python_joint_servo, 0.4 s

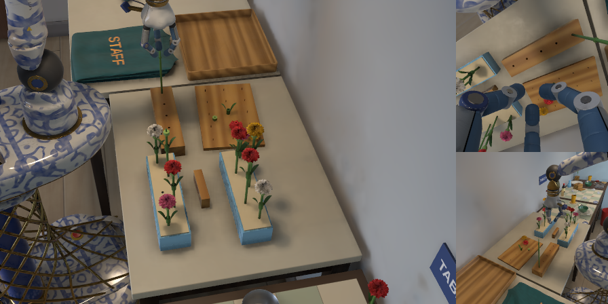R joints 28 -5 19 120 1 65 -21, 374 -46 308, 0 -1 -100, 98 20 0, 20, tips 0 -18 147, 15 9 147, -16 9 147. Torso joints 566. Base. Camera -184 -1195 1225, 40 57 -72, 84 -54 4
arm.servo_j([0.487, -0.084, 0.331, 2.092, 0.019, 1.131, -0.365])
arm.gripper.move(0.020)
arm.move_thumb(0.000, -0.018, 0.147)
arm.move_index(0.015, 0.009, 0.147)
arm.move_middle(-0.016, 0.009, 0.147)
torso.move(0.566)
base.move(0.000, 0.000, 0.000)

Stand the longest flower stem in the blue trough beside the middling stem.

arm.servo_j([0.346, 0.033, 0.470, 1.968, -0.020, 1.143, -0.108])
arm.move_middle(-0.015, 0.009, 0.147)
